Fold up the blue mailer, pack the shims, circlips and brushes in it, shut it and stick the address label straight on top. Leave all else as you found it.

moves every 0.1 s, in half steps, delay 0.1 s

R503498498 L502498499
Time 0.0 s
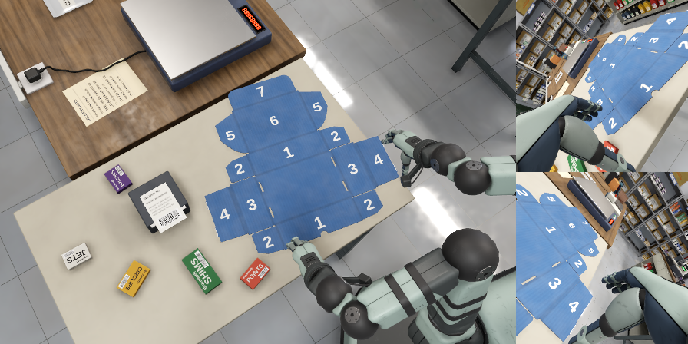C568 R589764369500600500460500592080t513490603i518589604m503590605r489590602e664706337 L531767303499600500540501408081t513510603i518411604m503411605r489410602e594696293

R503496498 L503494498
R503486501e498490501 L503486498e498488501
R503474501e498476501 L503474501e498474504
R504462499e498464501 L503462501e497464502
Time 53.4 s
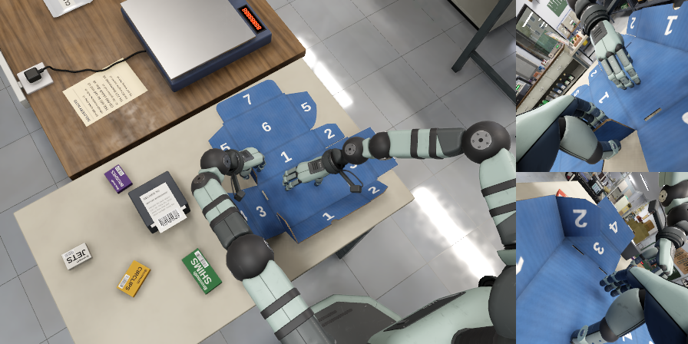C568 R533798362485599498403484481074t513496604i518582605m503582605r490582602e620713356 L499790369503600498424501435025t512480604i518443605m503442605r490442603e497718296

L499502502
hold
Lm500501500r500503500
Lt500497500i500504500m500504500r500506500
Lm500504500r500506500
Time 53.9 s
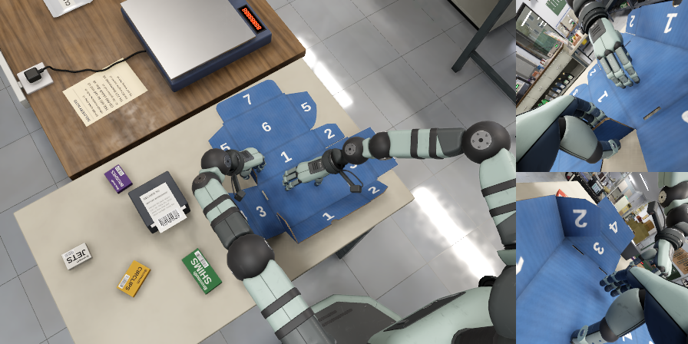C568 R533797362484599498403484481073t513496604i518582605m503582605r490582602e620713356 L499790369502600497424500435024t512479604i518443605m503443605r490443603e498718296

Lt500496500i500504500m500505500r500506499
Lt500497500i500504500m500505500r500506499
Lt500497500i500504500m500505500r500506500
Lt500497500i500504500m500505500r500505500
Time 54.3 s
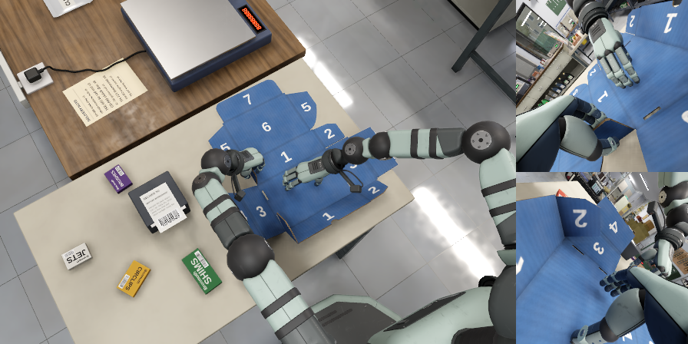C568 R533797362484599498403484481073t513496604i518582605m503582605r490582602e620713356 L499790369502600497424500435014t513475604i518448605m503449605r490451602e498718296

Lt500497500i500504500m500505500r500505500
Lt500496500i500504500m500505500r500504500
Lt500496500i500504500m500505500r500501500
Lt500501500i500505500
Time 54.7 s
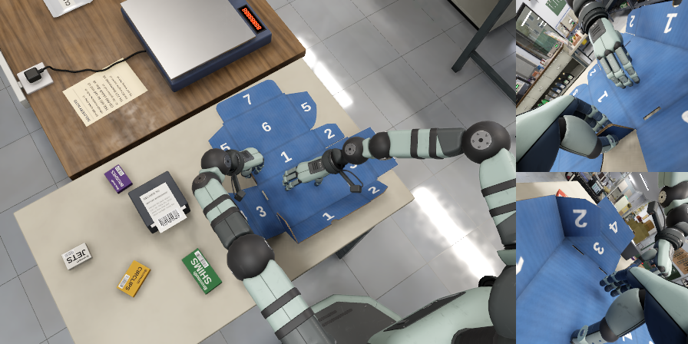C568 R533797362484599498403484481073t513496604i518582605m503582605r490582602e620713356 L499790369502600497424500435006t513473604i518453605m503455605r489455603e498718296

Li500505500
Lt501489497i500504498m501502499r500502499
Lt502477492i499508495m501505497r501503499
Lt504471487i499511493m501507496r501505498
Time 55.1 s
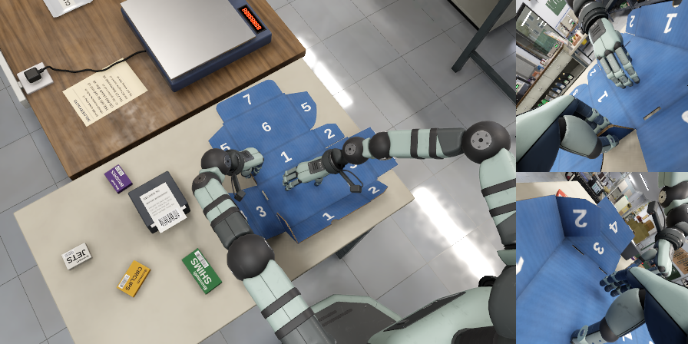C568 R533797362484599498403484481073t513496604i518582605m503582605r490582602e620713356 L499790369502600497424500435000t513471604i517459604m503457605r489455602e498718296

Lt503474488m501508495
Lm500510495r501506497
Rt499513502 Lt504475488
hold
